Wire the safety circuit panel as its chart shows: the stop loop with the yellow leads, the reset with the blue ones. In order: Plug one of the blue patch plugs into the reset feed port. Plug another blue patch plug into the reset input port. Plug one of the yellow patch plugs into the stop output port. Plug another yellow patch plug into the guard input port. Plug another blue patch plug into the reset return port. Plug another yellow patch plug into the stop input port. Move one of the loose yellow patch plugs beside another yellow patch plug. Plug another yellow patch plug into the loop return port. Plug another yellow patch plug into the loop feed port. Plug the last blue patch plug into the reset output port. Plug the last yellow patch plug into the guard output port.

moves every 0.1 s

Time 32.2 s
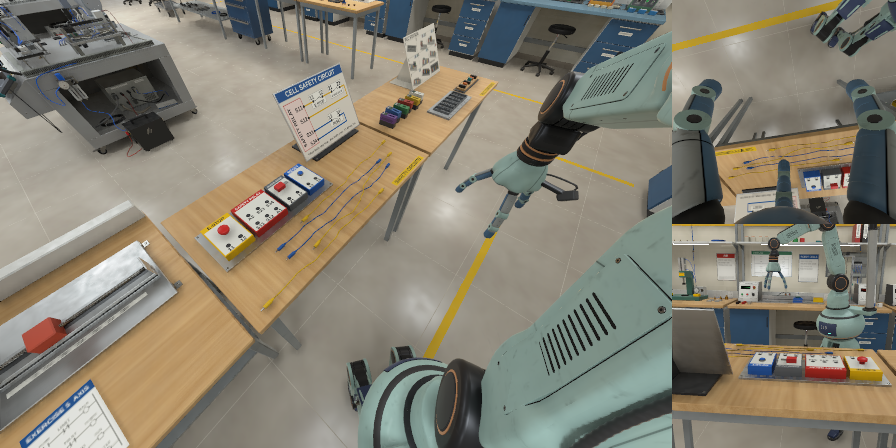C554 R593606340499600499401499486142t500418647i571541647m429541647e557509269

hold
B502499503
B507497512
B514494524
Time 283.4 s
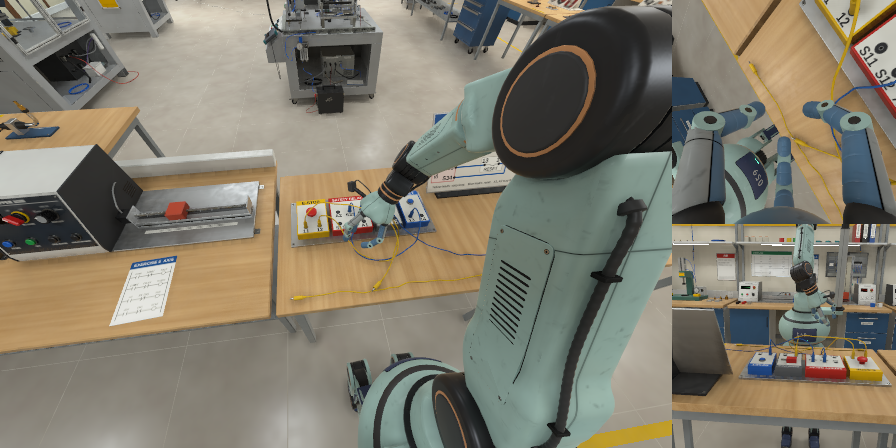C554 R514635336451583473572556541051t500467647i529517647m471517646e548520293

R529522480493484509500
R528534481493485508500
R524543484493487507500
R520547486494490505500
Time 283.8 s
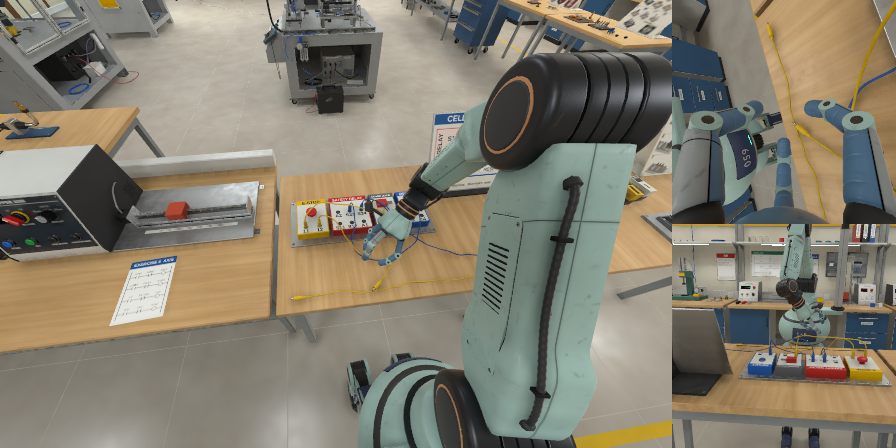C554 R526648327448573455554569548055t500465647i531517647m469517647e553531306

R516544489496492504500
R512538491497493503500
R508529494498495501500
R505520496499497500500
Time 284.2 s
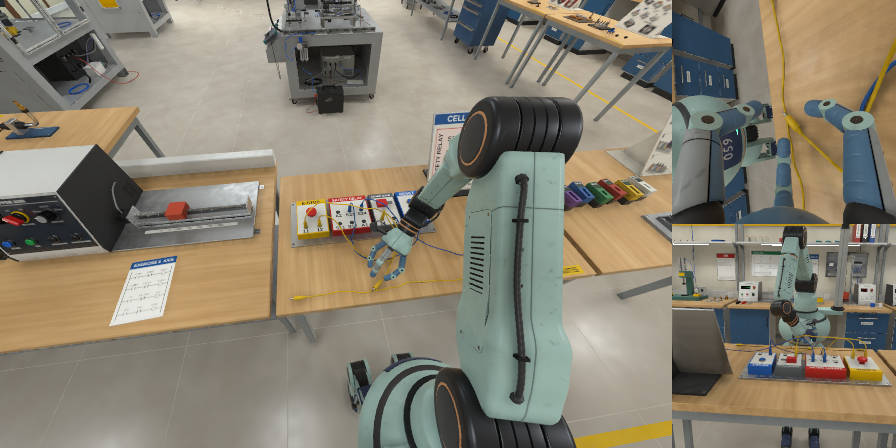C554 R531664323450567446545574549055t500465647i531517647m469517647e557545318

R503510498
R501503499500500500500
R500500500
hold
Rt500506500i495497500m505497500
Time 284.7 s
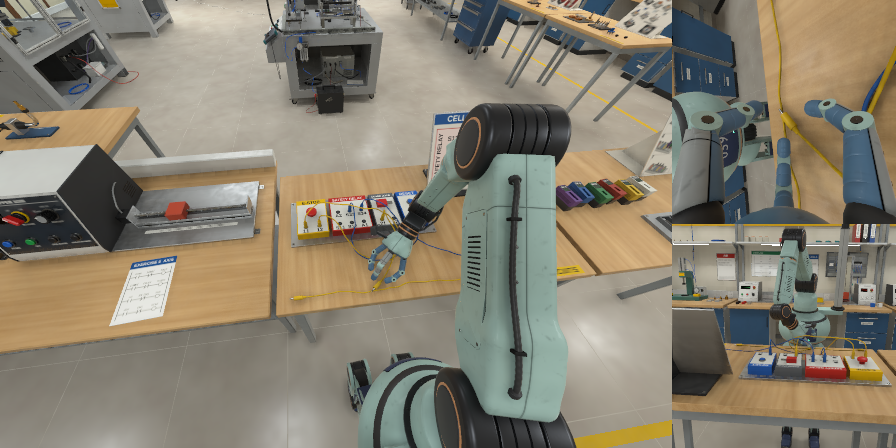C554 R532667323450567445545574549055t500465647i531517647m469517647e557547319

R500501498t500512500i489494500m510494500
R500502496500501500500t500512500m510494500
R501503495500502500500t500502499i497499499m503499499
R501503495t500505498i493496497m508496497
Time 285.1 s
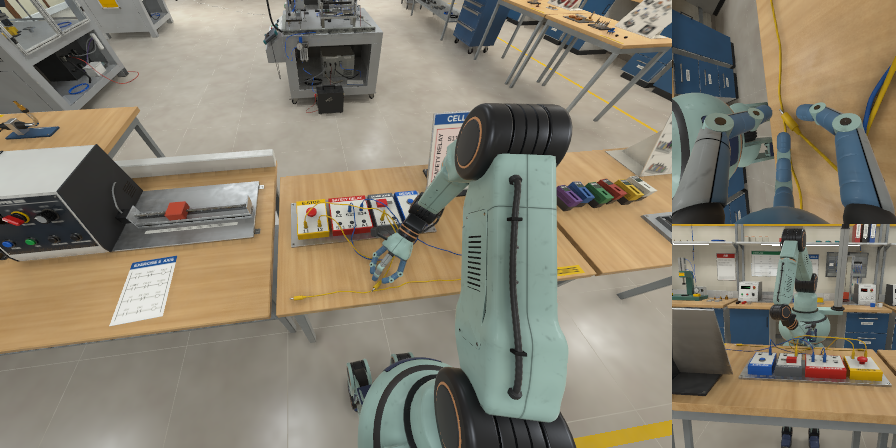C554 R532668321449567446546574549033t500476646i521512646m478512646e558547319

R500503495t500502499i498499499m502499499
R500503496t500507499i493496498m507496498
R500503496t500508498i490494497m509495497
R501503495t500509497i489494495m511494495
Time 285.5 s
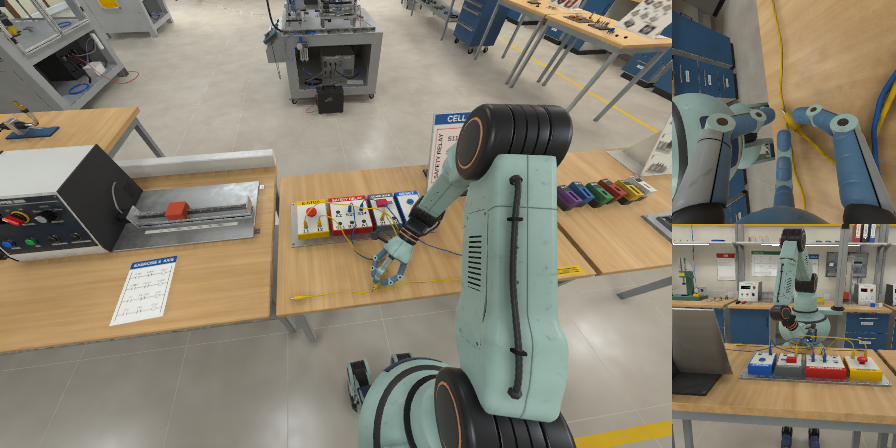C554 R532669319449567446546574549020t500481645i515509644m484509644e558547319

R501504496t500498501i502501501m498501501
R500505498t500494503i507504504m493504504
R500506498
R500506498
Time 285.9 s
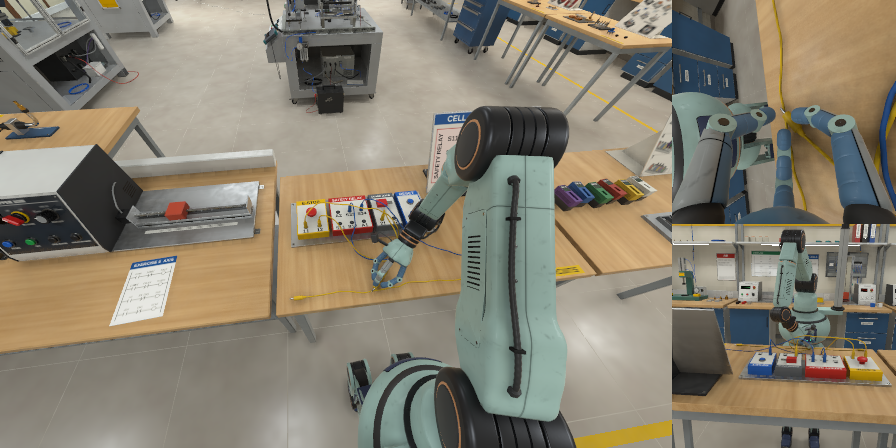C554 R532671318449567446546574549024t500479646i517510646m483510646e558549320

R501505498
R501505498
R500505498
R500505498
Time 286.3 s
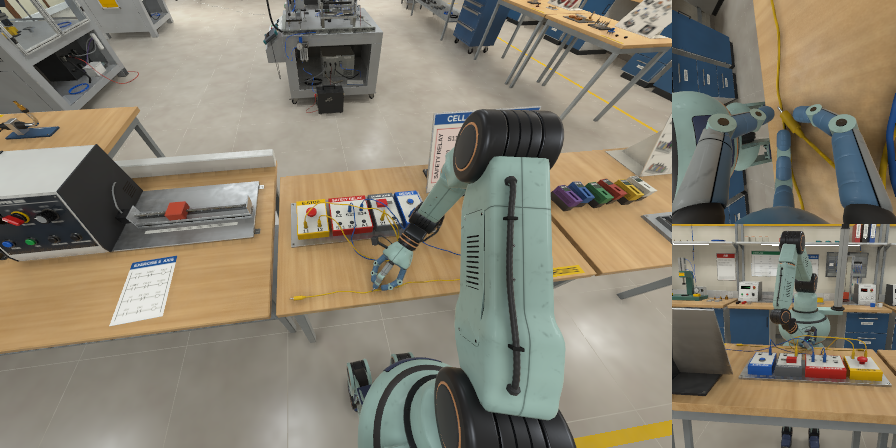C554 R533673317449567446546574549026t500479647i518510646m482510646e559550321

R500500500
hold
Rm499503501
Rm499503501
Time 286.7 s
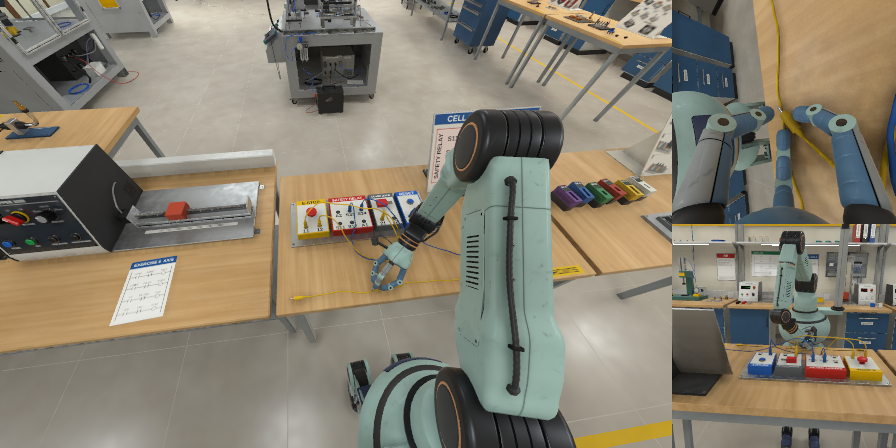C554 R533673317449567446546574549026t500479647i518510646m482510646e559550321

hold
Rm499503502
Rm499502501
R499503500t500504499i495498499m504499499
R499505500t500504500i497499500m503499500
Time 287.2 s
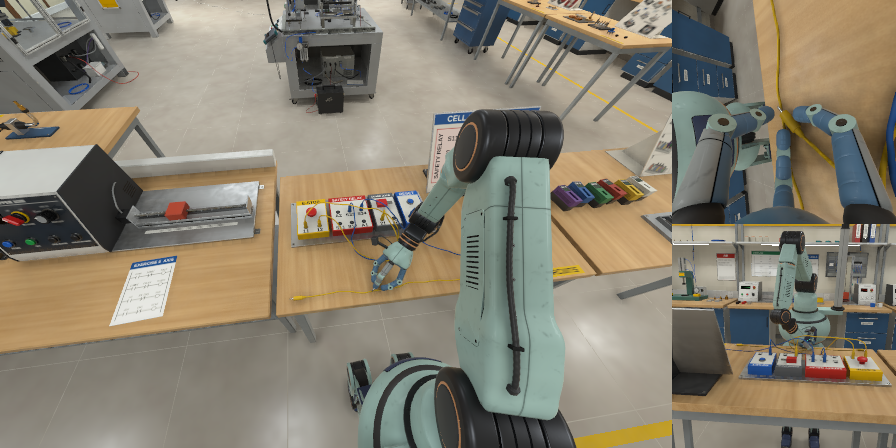C554 R533674317449567446546574549025t500479646i517510646m482509646e559550321

R499506500t500503499i497498499m504500499
R500507500t500505498i493497497m508498497
R499506499t500509496i489496495m513497495
R499505499t500507498i491498497m510499497
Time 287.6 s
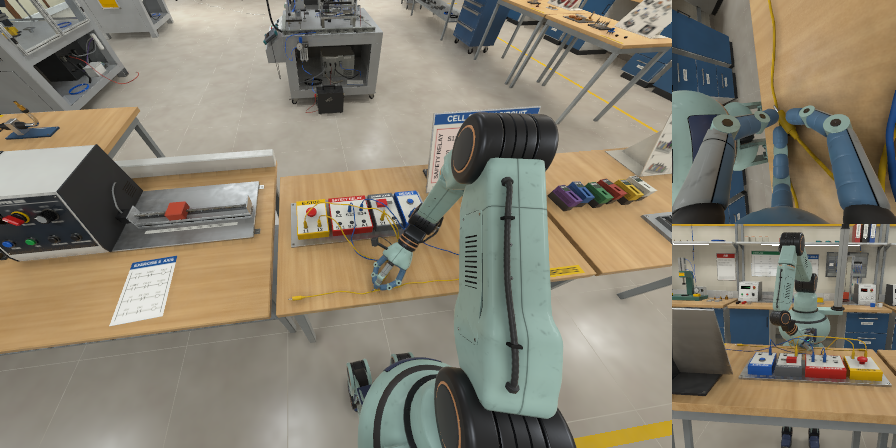C554 R533675317449567446546574549011t500486644i512504643m487502643e559552322

Rt500505498i492499497m510500497
Rt500505498i491498496m511500496
Ri490498496
R498502500m511500496
R498496500
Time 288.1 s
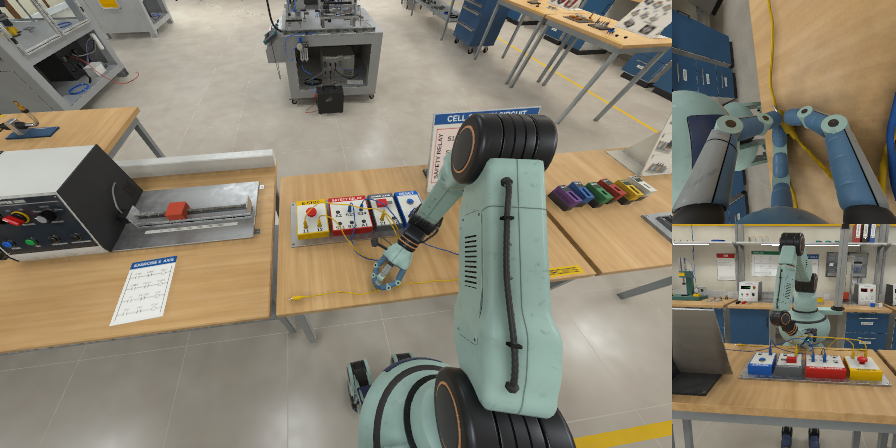C554 R533675317449567446546574549007t500489644i511502643m488501643e559552322

R499490500t500505498
R499487499m512499496
R500487499
R500487500
